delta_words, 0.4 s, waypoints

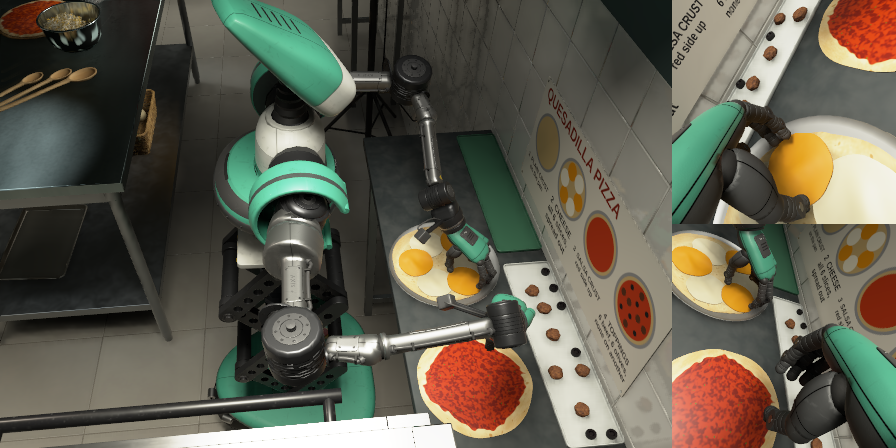R 293 986 628, 2 100 2, 43 -2 90, 36, tips 15 21 124, 21 72 125, 4 72 125, -12 73 122, -28 75 109. L 300 1132 884, 2 100 -1, -84 2 55, 62, tips 14 -8 124, 24 -85 125, 6 -86 125, -9 -40 66, -21 -39 59. Base. Camera 1162, 0 73 68, 100 1 0

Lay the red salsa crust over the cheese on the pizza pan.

R right 0 open 1t500500500i500500500m500500500l500500500 L left 20 up 66 away 61 cw 3 close 1t500500500i500500500m500500500r500500500l501500500
